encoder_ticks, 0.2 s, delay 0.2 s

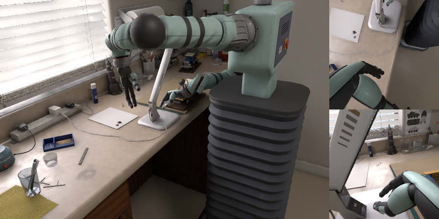R joints 23 7 -66 99 -2 -83 155, 375 109 61, 35 68 -64, 86 -51 -7, 5, tips 12 26 105, 13 52 106, 6 36 62. L joints 68 89 -76 113 134 -114 46, 300 399 231, -71 41 -57, -49 29 82, 81, tips 13 10 103, 18 -89 104, 3 -90 105. Torso joints 409. Base. Camera -274 1112 612, 49 -76 -43, -85 -52 -4
2306,2132,1292,3169,2025,1103,3806,5,12,26,105,13,52,106,6,36,62,2817,3056,1188,3328,3575,753,2567,81,13,10,103,18,-89,104,3,-90,105,409,0,0,2048

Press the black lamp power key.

2307,2128,1274,3126,1959,1171,3856,5,12,27,105,13,52,106,6,36,62,2817,3056,1188,3328,3575,752,2567,81,13,10,103,18,-89,104,3,-90,105,409,0,0,2048
